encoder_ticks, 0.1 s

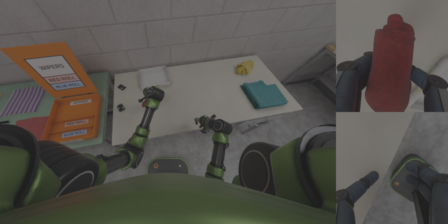R joints 15 -24 129 36 -75 123, 382 -231 882, 14 2 -99, -75 -65 -12, 43, tips 0 -30 145, 12 29 147, -12 29 147. L joints -21 9 106 -42 -85 -128, 560 136 936, 14 12 -98, 78 60 18, 11, tips 0 15 143, 12 -14 145, -12 -13 145. Torso joints 658. Base. Head 0 62. Camera 96 0 1645, 47 0 -88, 0 -100 0
2223,1780,3513,2460,1195,3445,43,0,-30,145,12,29,147,-12,29,147,1805,2147,3252,1571,1086,586,11,0,15,143,12,-14,145,-12,-13,145,658,0,0,2048,2048,2753

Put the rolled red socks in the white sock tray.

2222,1781,3513,2460,1195,3445,42,0,-31,145,12,29,147,-12,29,146,1805,2147,3251,1570,1086,586,0,0,-4,134,12,1,139,-12,2,139,658,7,-1,2048,2048,2753
